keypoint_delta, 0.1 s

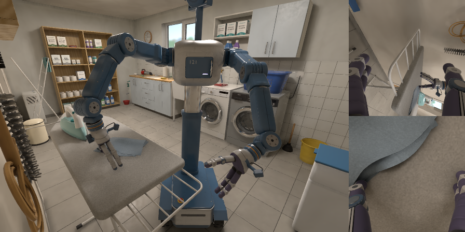R -279 401 582, 15 98 10, 67 -3 -74, 126, tips 0 -81 143, 12 89 139, -12 89 139. L 137 384 432, -85 40 -35, -37 -92 -15, 126, tips 0 76 146, 12 -74 147, -12 -74 147. Camera 1296, 0 34 94, 100 0 0

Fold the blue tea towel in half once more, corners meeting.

R503502501501502498501499498t500501500i500500501m500500500 L500500500t500500499i500500500m500500500
